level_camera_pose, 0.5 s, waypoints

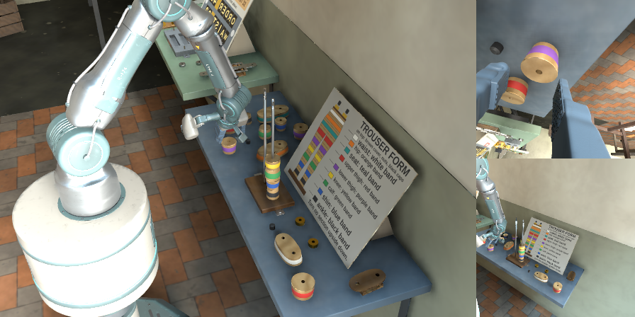R -90 979 1404, -21 84 50, -92 0 -39, 57. Base. Camera 1041, -2 60 80, 100 4 0
R477745601479584550408500461057 B500500500

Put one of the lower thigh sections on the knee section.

R477754602479584550408500461057 B500499500
